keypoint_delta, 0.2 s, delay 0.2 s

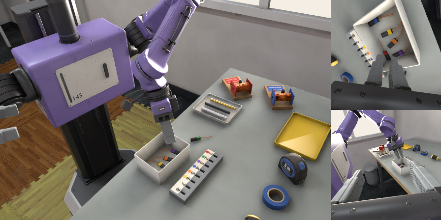R -395 415 477, 90 13 41, 42 -9 -90, 94. L -30 564 543, 18 94 -30, -13 32 94, 17. Camera 1452, -5 65 76, 100 7 0

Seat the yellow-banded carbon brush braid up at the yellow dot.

R500500500500500500501500500 L473497472535493506489508511
